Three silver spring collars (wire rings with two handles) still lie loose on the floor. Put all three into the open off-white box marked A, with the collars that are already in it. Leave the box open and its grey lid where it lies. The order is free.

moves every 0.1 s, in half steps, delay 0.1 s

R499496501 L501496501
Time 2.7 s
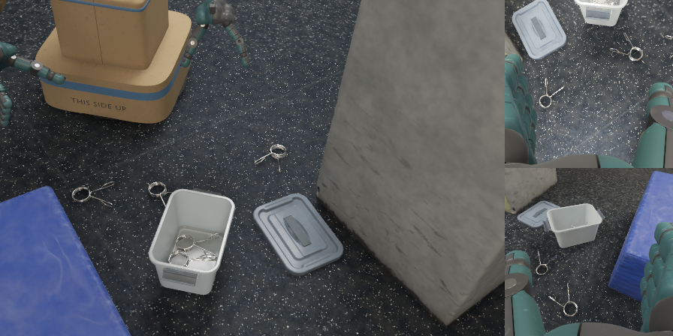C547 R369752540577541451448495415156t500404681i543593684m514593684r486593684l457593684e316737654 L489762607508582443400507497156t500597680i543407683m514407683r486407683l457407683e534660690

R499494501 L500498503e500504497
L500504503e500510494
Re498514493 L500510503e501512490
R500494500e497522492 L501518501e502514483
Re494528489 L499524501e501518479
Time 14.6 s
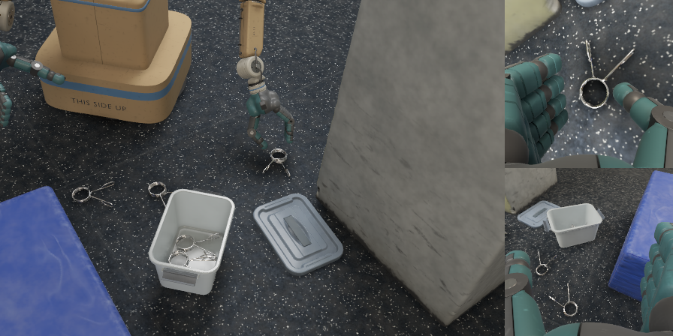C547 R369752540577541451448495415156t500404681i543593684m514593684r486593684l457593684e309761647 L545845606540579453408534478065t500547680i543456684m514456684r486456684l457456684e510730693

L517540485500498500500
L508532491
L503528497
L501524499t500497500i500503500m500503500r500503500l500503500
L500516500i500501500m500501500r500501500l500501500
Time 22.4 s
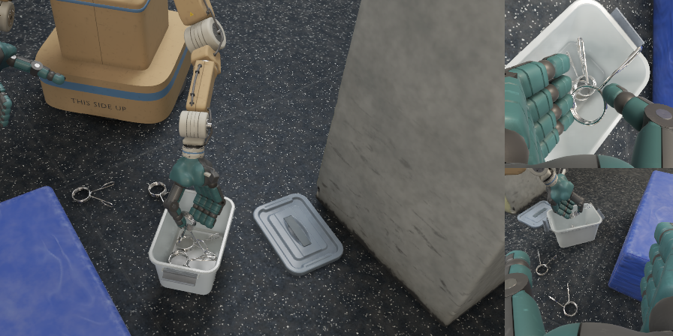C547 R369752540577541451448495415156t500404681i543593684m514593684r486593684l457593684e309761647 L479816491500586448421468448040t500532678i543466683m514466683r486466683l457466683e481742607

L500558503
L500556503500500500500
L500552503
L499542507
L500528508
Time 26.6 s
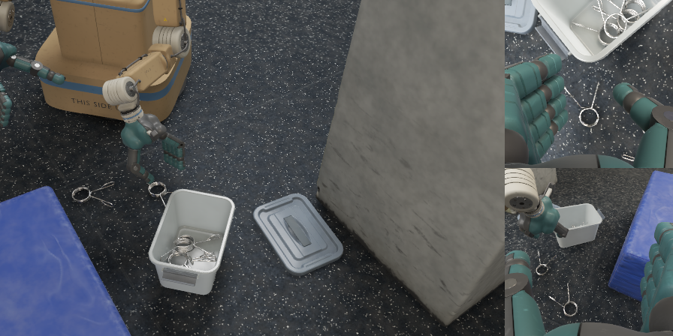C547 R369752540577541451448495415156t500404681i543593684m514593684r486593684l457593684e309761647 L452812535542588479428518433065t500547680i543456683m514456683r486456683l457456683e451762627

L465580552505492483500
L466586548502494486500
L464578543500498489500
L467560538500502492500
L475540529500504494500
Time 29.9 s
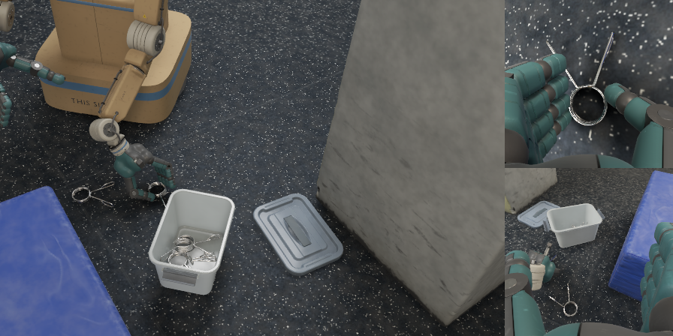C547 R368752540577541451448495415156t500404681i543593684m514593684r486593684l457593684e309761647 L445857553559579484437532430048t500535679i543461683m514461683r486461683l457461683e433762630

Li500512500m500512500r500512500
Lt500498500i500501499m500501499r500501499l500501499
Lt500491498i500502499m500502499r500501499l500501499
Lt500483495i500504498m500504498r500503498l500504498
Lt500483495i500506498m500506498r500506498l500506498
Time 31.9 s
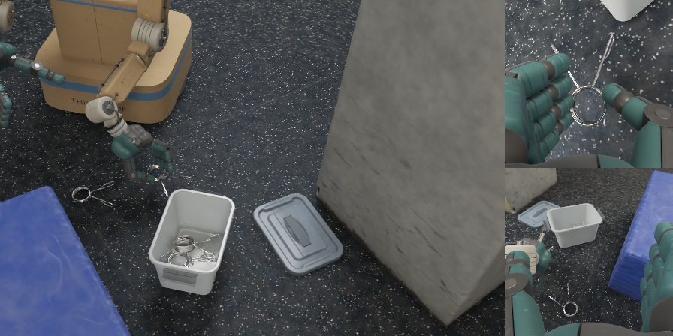C547 R368752540577541451448495415156t500404681i543593684m514593684r486593684l457593684e309761647 L446837553559579485437533430039t500531679i543466683m514466683r486466683l457466683e435765639

L503470497501502501500
L504448493502504504500
L507430490503504506500
L508412494506508508500
L507398496506512511500
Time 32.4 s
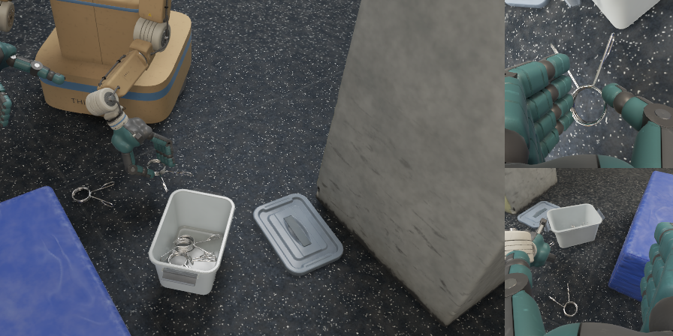C547 R368752540577541451448495415156t500404681i543593684m514593684r486593684l457593684e309761647 L447827552556581484434532432039t500531679i543466683m514466683r486466683l457466683e437765640

L510404490505516513500
L513422477503520514500
L521448457502524516500
L529464437500528517500
L537470420498530520500
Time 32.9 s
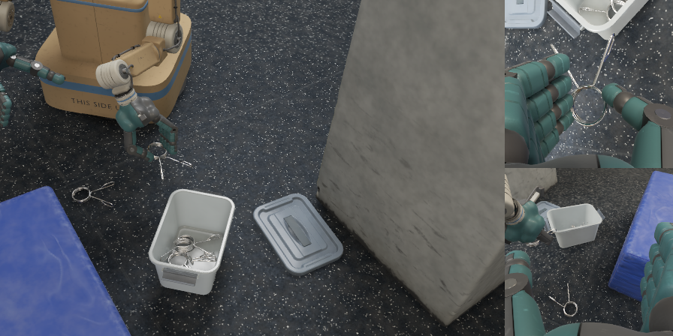C547 R368752540577541451448495415156t500404681i543593684m514593684r486593684l457593684e309761647 L450806546542588478419525446039t500531679i543466683m514466683r486466683l457466683e449765637

L543470414498528523500
L546462414496526524500
L543460420496524524500
L539468424494524524500
L533484427491524524500
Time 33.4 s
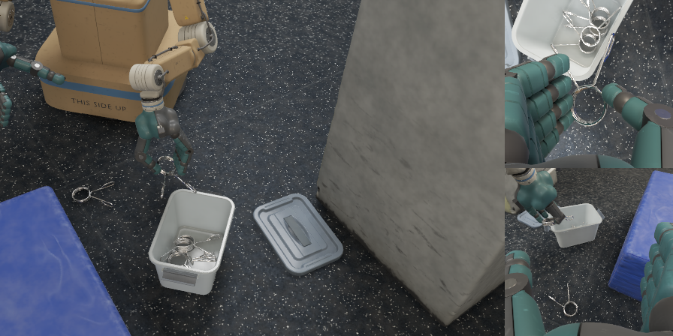C547 R368752540577541451448495415156t500404681i543593684m514593684r486593684l457593684e309761647 L461797522513594468404504472039t500531679i543466683m514466683r486466683l457466683e482749618

L530504427487524523500
L532520426482522522500
L543524425477516519500
L553522429474512516500
L558524442473506511500
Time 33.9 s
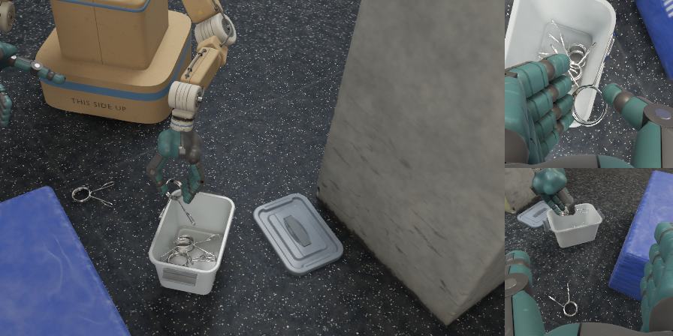C547 R369752540577541451448495415156t500404681i543593684m514593684r486593684l457593684e309761647 L468801503489590457402484491039t500531679i543466683m514466683r486466683l457466683e489742613

L555530453478500506500
L543542472483496503500
L525552488
L510562498496498499500
L501562501
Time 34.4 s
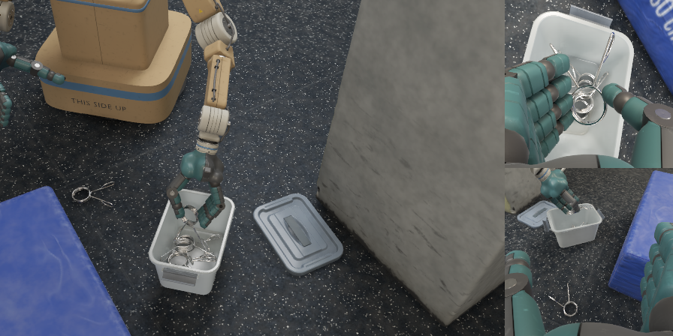C547 R369752540577541451448495415156t500404681i543593684m514593684r486593684l457593684e309761647 L480812492481581444403476497039t500531679i543466683m514466683r486466683l457466683e489740610

L500562506
L500554506
L499542507
L500532508
L499520507
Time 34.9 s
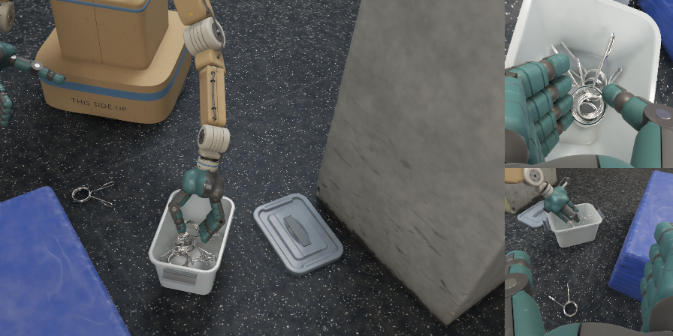C547 R369752540577541451448495415156t500404681i543593684m514593684r486593684l457593684e309761647 L480828491482580443403476497039t500531679i543466683m514466683r486466683l457466683e481741605

L499508504t500488497i500505499m500505499r500505499l500506499
Lt500496500i500502500m500502500r500502500l500502500
Lt500501500i500499500m500499500r500499500l500499500
Lt500501500i500499500m500499500r500499500l500499500
Lt500501500i500498500m500498500r500498500l500498500
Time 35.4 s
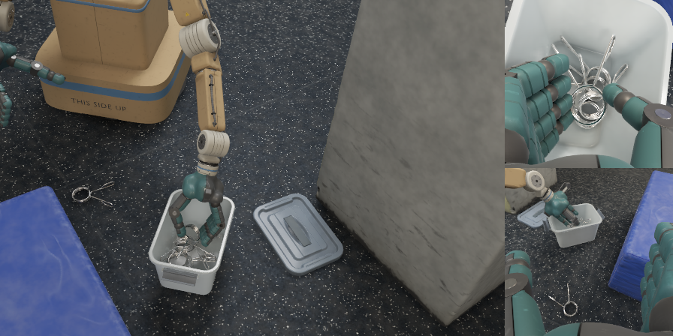C547 R369752540577541451448495415156t500404681i543593684m514593684r486593684l457593684e309761647 L480832492482580443403476497042t500533679i543465684m514465684r486465684l457465684e478740602

Lt500502500i500498500m500498500r500498500l500498500
Lt500507500i500494500m500495500r500495500l500494500
Lt500512501i500491500m500491500r500491500l500491500
Lt500511501i500494500m500494500r500494500l500494500
Lt500509501
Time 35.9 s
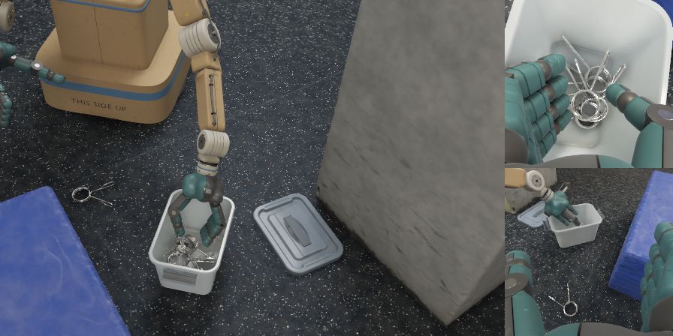C547 R368752540577541451448495415156t500404681i543593684m514593684r486593684l457593684e309761647 L480832492482580443403476497053t500538680i543459684m514459684r486459684l457459684e478740602

Li500499500m500499500r500499500l500499500
hold
hold
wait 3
L497490506
hold
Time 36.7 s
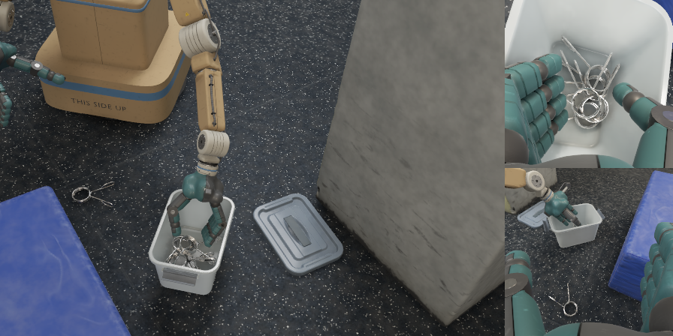C547 R369752540577541451448495415156t500404681i543593684m514593684r486593684l457593684e309761647 L480832492482580443403476497064t500547681i543456684m514456684r486456684l457456684e478740602

hold
hold
L497482503
L499470501
L500454500
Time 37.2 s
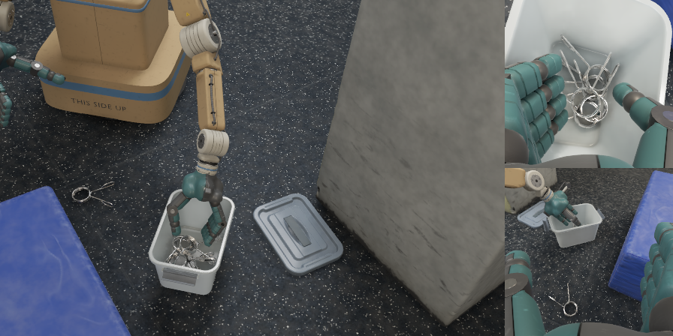C547 R369752540577541451448495415156t500404681i543593684m514593684r486593684l457593684e309761647 L480831492482580443403476497064t500547681i543456684m514456684r486456684l457456684e479741604

L499438499
L499424499
L497416500
L490416505500504500500
L480422509500508497500
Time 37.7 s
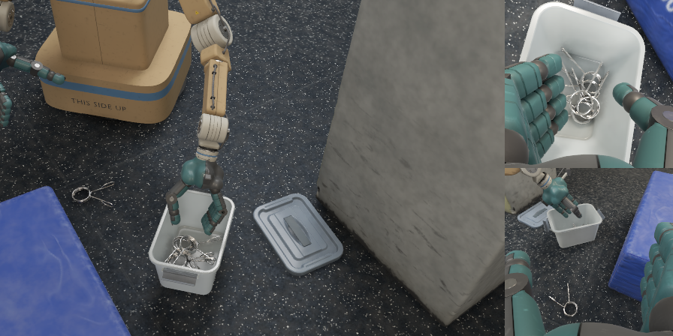C547 R369752540577541451448495415156t500404681i543593684m514593684r486593684l457593684e309761647 L480815492483580443403477496064t500547681i543456684m514456684r486456684l457456684e487741610

L465438517498516496500
L451452525498522493500
L437470534500530492500
L430480539500534489500
L428490542500536489500
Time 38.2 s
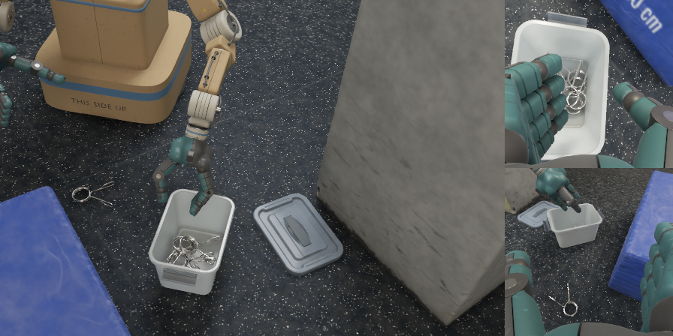C547 R369752540577541451448495415156t500404681i543593684m514593684r486593684l457593684e309761647 L468800498478581446403484516064t500547681i543456684m514456684r486456684l457456684e493742617

L428496545500538489500
L428508547498538490500
L428520547498536490500
L429526546497536492500
L432530546496534493500
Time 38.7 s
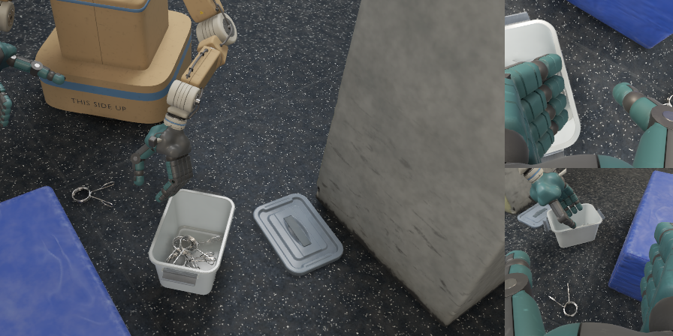C547 R369752540577541451448495415156t500404681i543593684m514593684r486593684l457593684e309761647 L450802510471583453411494545064t500547681i543456684m514456684r486456684l457456684e488747622

L431532547494534492500
L426530549494536492500
L427528552493536493500
L425526553493536493500
L427522552491534495500
